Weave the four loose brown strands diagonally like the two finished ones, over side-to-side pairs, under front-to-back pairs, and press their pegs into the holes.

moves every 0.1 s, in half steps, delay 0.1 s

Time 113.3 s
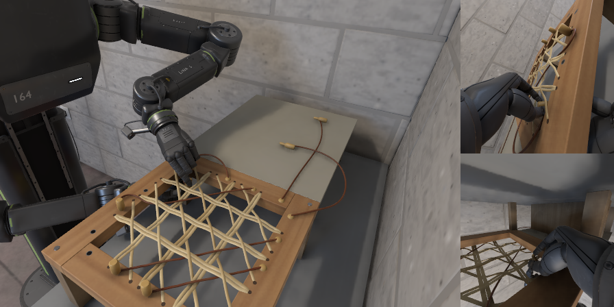C534 R478601362560435453578537549005t512527604i513552605m506536560r492534553l482534547e366607342 L480593363544588482471533590004t513473604i513452605m506462552r491465547l482465543e494546454

Rl500500501
Rl500500501
Rm499500501r500500501l500500501
Rl500500501
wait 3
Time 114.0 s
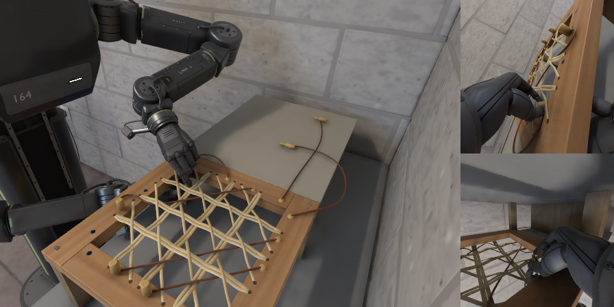C534 R478601362560435453578537549006t512526604i513553605m505536562r491534555l482534549e366607342 L480593363544588482471533590004t513473604i513452605m506462552r491465547l482465543e494546454

hold
hold
hold
hold
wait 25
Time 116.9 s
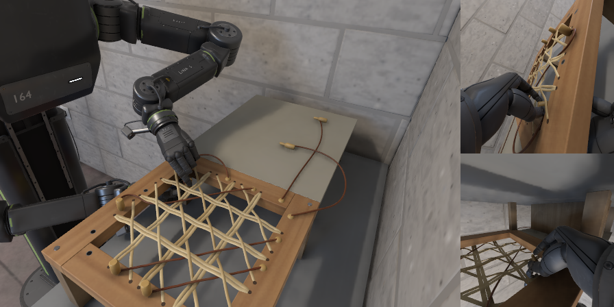C534 R478601362560435453578537549006t512526604i513553605m505536562r491534555l482534549e366607342 L480593363544588482471533590004t513473604i513452605m506462552r491465547l482465543e494546454

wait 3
R498498498498500500500
R498498498498500502500t500501500i500498500l501499501
Rt500503500i500496500
hold
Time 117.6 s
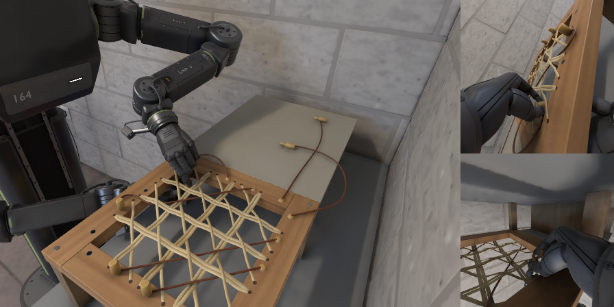C534 R478601362561435454578538549005t512526604i513552605m505536562r491534555l482533549e366607342 L480593363544588482471533590004t513473604i513452605m506462552r491465547l482465543e494546454

Rt500503500i500496500
Rt500503500i500496500
Ri500496500
Rt500503500i500495500
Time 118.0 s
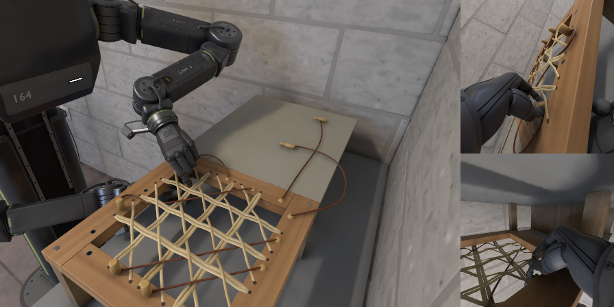C534 R478601362561436454578539549000t512530604i513548605m505536562r491534555l482533550e365607343 L480593363544588482471533590004t513473604i513452605m506462552r491465547l482465543e494546454

Rt501500500i500498499
Rt501505498i501494497m500500499r500500499l500500499
Rt501507498i501493497m500500497r500500497l500500498
Rt501508498
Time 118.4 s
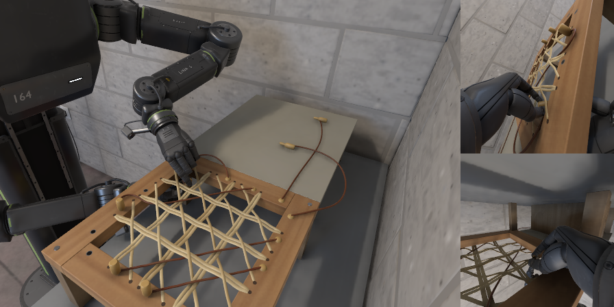C534 R478601362561436454578539549000t513530604i514545605m505536562r492534555l482533549e365607343 L480593363544588482471533590004t513473604i513452605m506462552r491465547l482465543e494546454

Rm500500497l501500498
Ri501493498m500500497r500500498l501500498
Rr500500498
Rt501507498i502492497m500500497r500500498l500500498
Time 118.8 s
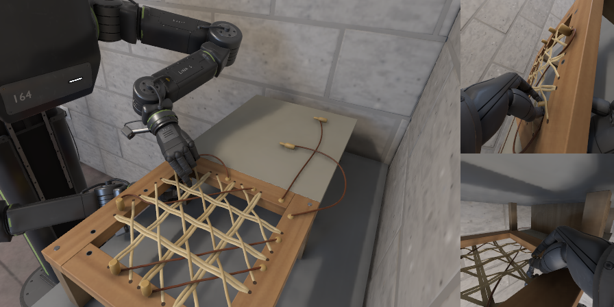C534 R478601362561436454578539549000t513531604i514545605m505537558r492534552l483533547e365607343 L480593363544588482471533590004t513473604i513452605m506462552r491465547l482465543e494546454

Rr500500498l500500498
Rt501508497i501492497m500500497r500500498
Rt500504499i500498500r500500498l500501498
Rt500501500i499502501m500501499r500501499l500501499
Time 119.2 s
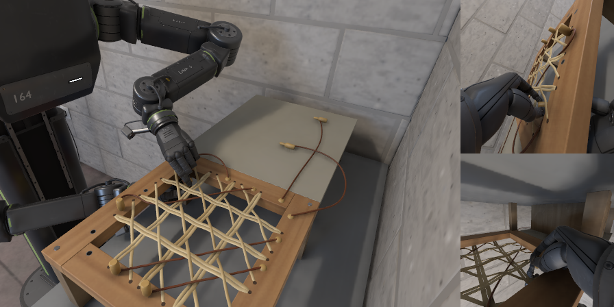C534 R478601362561436454578539549000t513536603i515540603m505537555r492534550l482533545e365607343 L480593363544588482471533590004t511473604i513452605m506462552r491465547l482465543e494546454

Rt499500500i500501500
Rt500500499i500499499m500500501r500500501l500499501
Rt500499500i500499499 Lt503491498i501508498r500499500
Rt500498500i500501500
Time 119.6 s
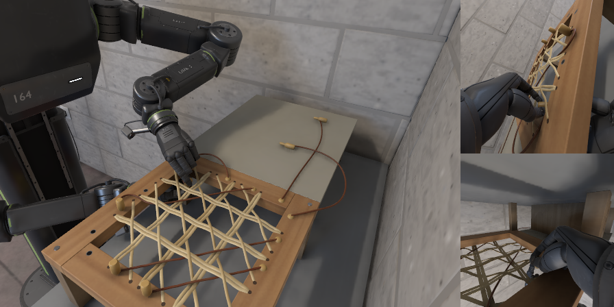C534 R478601362561436454578539549000t513534603i515541604m505537555r492534549l482533544e365607343 L480593363544588482471533590004t511473604i513452605m506462552r491465547l482465543e494546454

Rt500498500i500502500
Rt500497500i500503500
Rt500496500i500505500
Rt500496500i500505500
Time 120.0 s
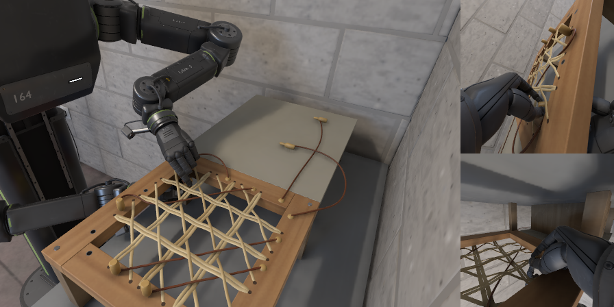C534 R478601362561436454578539549000t513531603i515543603m505537555r492534550l482533545e365607343 L480593363544588482471533590004t512473604i513452605m506462552r492464547l482465543e494546454

Rt500498500
Ri500501500
R495500505t500501500i500501500m500500501r500500501
R490504512500500502500t500499501i499503501m500500502r500500503l500500502
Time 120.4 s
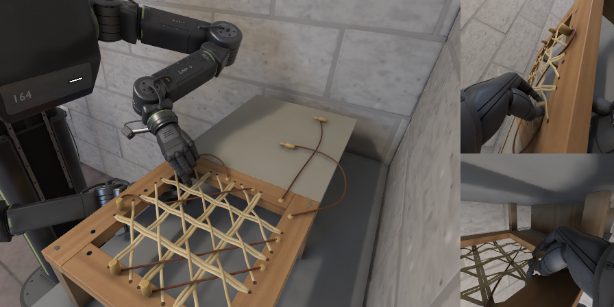C534 R478601362561436454578539549001t513529603i515547604m505537555r492534550l482533545e365607343 L480593363544588482471533590003t513473604i513452606m506462552r492464547l482465543e494546454

R483506519t499498501i498504501r500500503l500500503
R482508524501500504500i499504501m500500502r500500503
R484506521t499498501i499503501m500500502l501500503
Rt500498500r500500502l501500501
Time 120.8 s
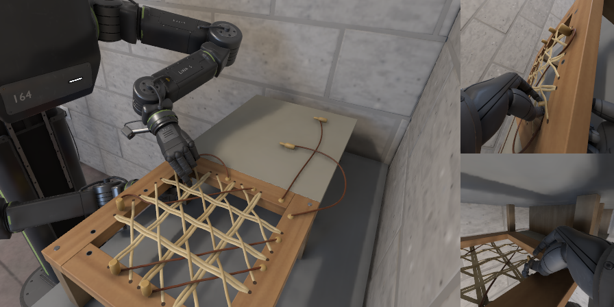C534 R476602365562437454577540549004t513527604i513551605m505537558r492534553l482533548e364607344 L480593363544588482471533590003t513473604i513452606m506462552r492464547l482465543e494546454

Rm500500502l500500501
R496500501m500500502l500500501
Rr500500501
Rm500500502l500500501
Rm500500502
R500498498 L496498501497502492500
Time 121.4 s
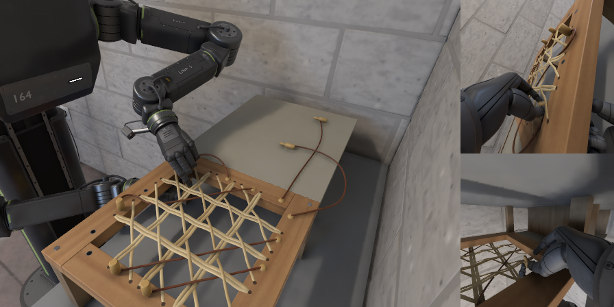C534 R475603366562437454577540549007t513525604i513553605m505537561r492534555l482533550e363607345 L480593363544588482471533590003t513473604i513452606m506462552r492464547l482465543e494546454

R503496495m500500501 L496498501496506487500
R505496493500500498500 L496498501492508481500
R506494491 L498496500492510479500t500490497i502510497
R504494491499500496500 L498498500
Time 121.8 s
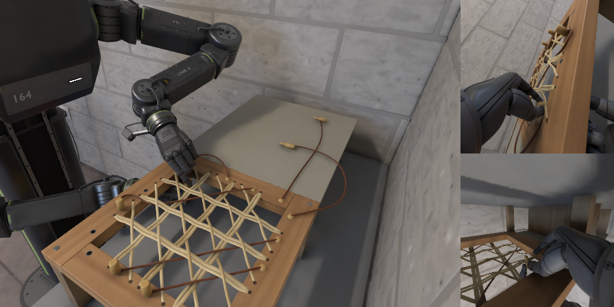C534 R476602365562437454577540549006t513525604i513553605m505536562r492534555l482533550e363607345 L480593363550584478476537590003t513473604i513451606m506462552r492464547l482465543e494547454

R504494491 L498498500e500498500
L498498500499502496500
hold
hold
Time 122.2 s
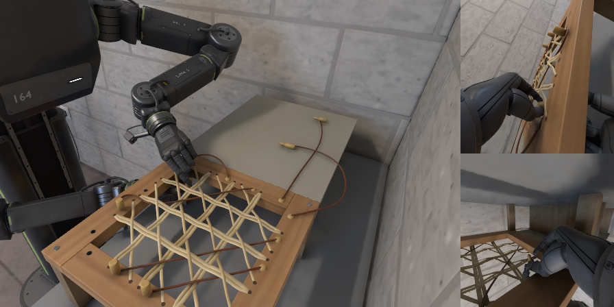C534 R477601364561436454578539549006t513525604i513553605m505536562r492534555l482533550e364607344 L480593363553581476480540590003t513473604i514452606m506462552r492464547l482465543e494547455

hold
hold
R504496497501500496500
R507494495503498493500
R509494492
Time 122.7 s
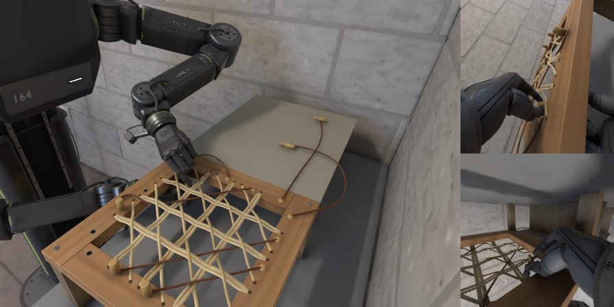C534 R477601364561435454578538549006t513525604i513553605m505536562r492534555l482533550e365607344 L480593363554581475481540590003t513473604i514452606m506462552r492464547l482465543e494547455

R506496491501500496500 L498500500
hold
R499498496
hold
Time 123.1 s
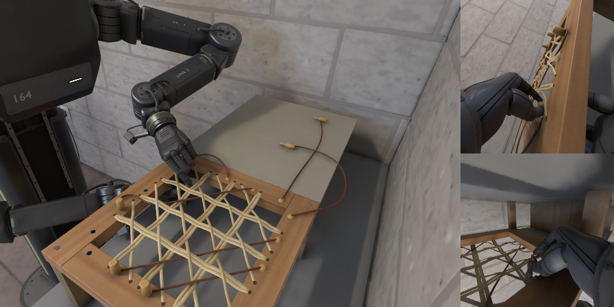C534 R478601362559434453579536550006t513525604i513553605m505536562r492534555l482533550e367607342 L480593363553581475481540590003t513473604i514452606m506462552r492464547l482465543e494547455

hold
Rt500504500i500495500
hold
Ri501495500
Rt500503500i501495500
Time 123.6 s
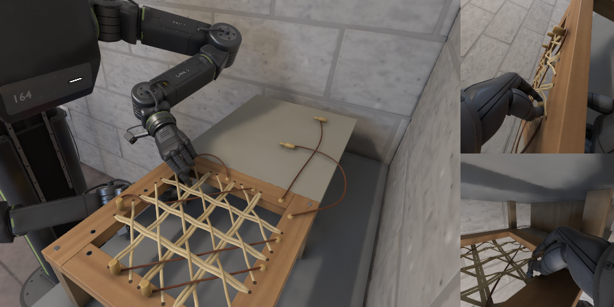C534 R478601362559434453579536550001t513529604i513549605m505537562r492534555l482533550e367607342 L480593363553581475481540590003t513473604i514452606m506462552r492464547l482465543e494547455

Rt500503500i501495500
hold
Ri500496498
Rt501505498i501493497m500500498r500500498l500500498
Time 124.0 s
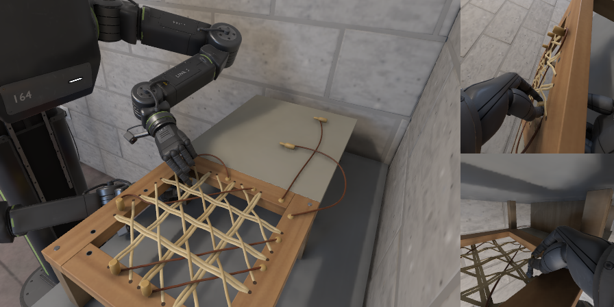C534 R478601362559434453579536550000t513530605i514546606m505537562r492534555l482533550e367607342 L480593363553581475481540590003t513473604i514452606m506462552r492464547l482465543e494547455

Rm500500497l501500498
Rt501507498i501493498r500500497
Rm500500497l501500498
Rr500500498
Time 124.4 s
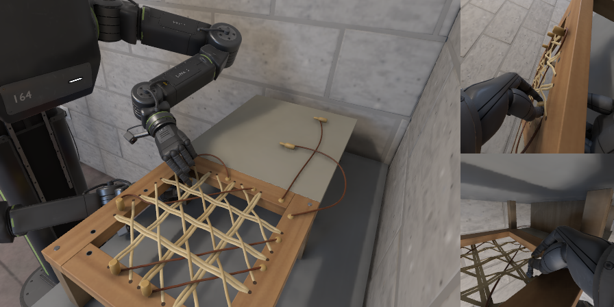C534 R478601362559434453579536550000t513530604i514546606m505537559r492534553l483533548e367607342 L480593363553581475481540590003t513473604i514452606m506462552r492464547l482465543e494547455

Rm500500497r500500498l500500498
hold
Rt500504499i501495499
Rt500502500i500498500m500500501
Rt500499500i500501500r500500501l500500501
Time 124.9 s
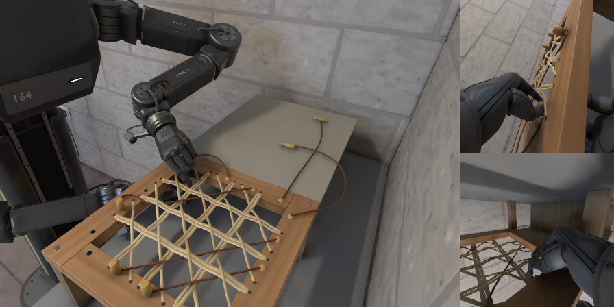C534 R478601362559434453579536550000t513530604i514546606m505537556r492534551l482533546e367607342 L480593363553581475481540590003t513473604i514452606m506462552r492464547l482465543e494547455

Rt500499500
Rt500498499i500502499
Rt500498500i499504500
Rt501495500i499509499m500500501r500500501
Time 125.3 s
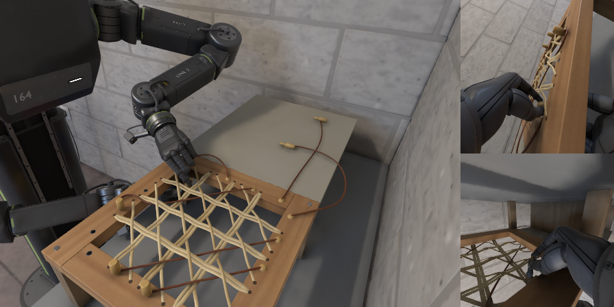C534 R478601362559434453579536550001t512528604i514545606m505537557r492533552l482533547e367607342 L480593363553581475481540590003t513473604i514452606m506462552r492464547l482465543e494547455

Ri499511498m500500503r500500502l500500501
Rt500498500i499507498m500500504l500500502
Rt500501500i500503500m500500502r500500502l500500502
Rm500500502
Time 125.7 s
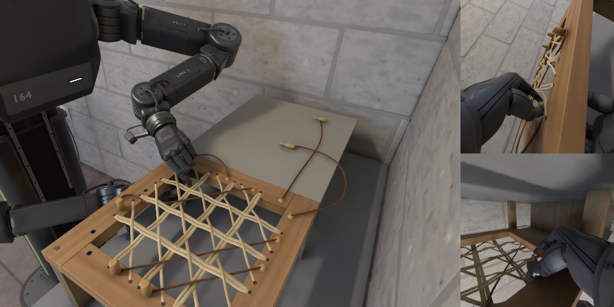C534 R478601362559434453579536550009t513524605i513554605m505537561r492533554l482533548e367607342 L480593363553581475481540590003t513473604i514452606m506462552r492464547l482465543e494547455

Rl500500501
Ri500499500r499500501l500500501
hold
hold
R496498503
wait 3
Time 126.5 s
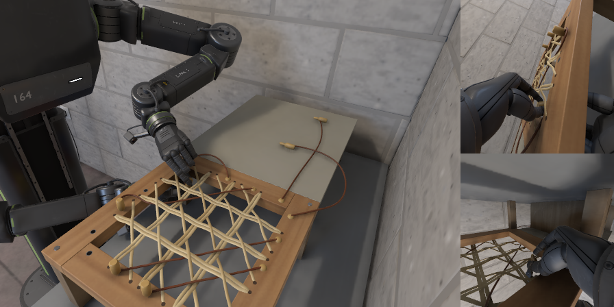C534 R478601362559434453579536550007t513525605i513554605m505537562r491533555l482533550e367607342 L480593363553581475481540590003t513473604i514452606m506462552r492464547l482465543e494547455

hold
R496500501
hold
hold
R500500498
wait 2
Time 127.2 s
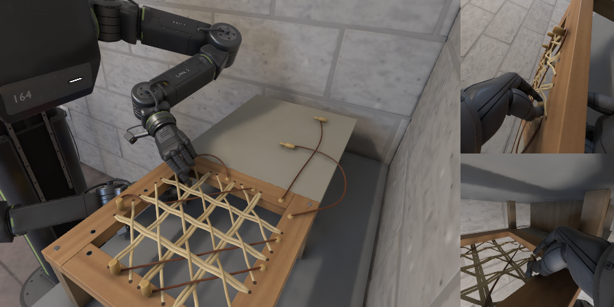C534 R478601363559434453579536550007t513525605i513554605m505537562r491533555l482533550e366607342 L480593363553581475481540590003t513473604i514452606m506462552r492464547l482465543e494547455

hold
hold
Rt499505500i500495500
hold
Rt500505500i501495500
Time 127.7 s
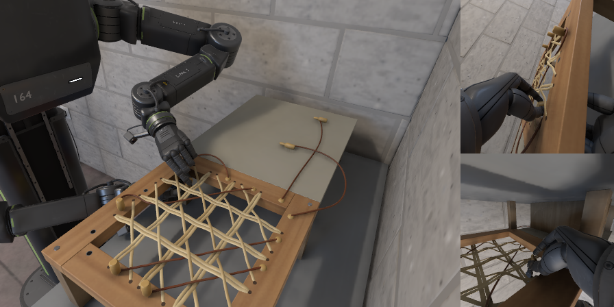C534 R478601362559434453579536550004t513527605i513552606m505537562r491533555l482533550e367607342 L480593363553581475481540590003t513473604i514452606m506462552r492464547l482465543e494547455

Rt500505500i500495500
Rt500505500i500495500
Rt500502500
Rt501505498i501494498r500501499
